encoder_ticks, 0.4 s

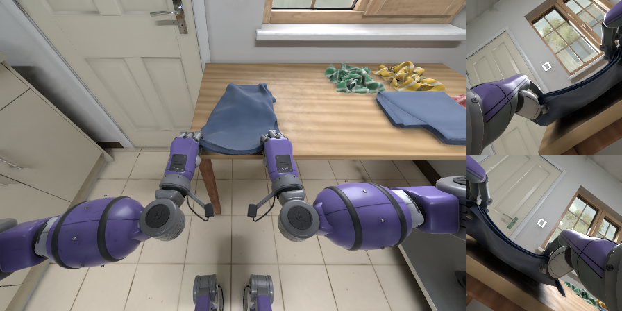R joints 84 48 -104 135 -49 -91 98, 471 -93 864, 80 5 -59, 59 5 81, 0, tips 17 43 122, 22 59 126, 4 57 125, -12 53 122. L joints 62 51 -80 135 -53 -77 91, 472 99 863, 80 -7 -60, -60 5 -80, 0, tips 20 -53 120, 21 -68 124, 2 -51 126, -13 -57 122. Torso joints 346. Base. Head 0 54. Camera 182 0 1215, 58 0 -81, 0 -100 0
3002,2592,867,3585,1487,1017,3162,0,17,43,122,22,59,126,4,57,125,-12,53,122,2758,2623,1139,3589,1449,1177,3080,0,20,-53,120,21,-68,124,2,-51,126,-13,-57,122,346,0,0,2048,2047,2667

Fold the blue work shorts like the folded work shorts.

3039,2606,922,3662,1595,1006,3097,0,18,65,112,20,41,118,5,48,121,-12,53,121,2796,2627,1184,3664,1569,1146,2997,0,18,-67,112,21,-56,121,5,-42,121,-13,-56,122,346,0,0,2048,2047,2667
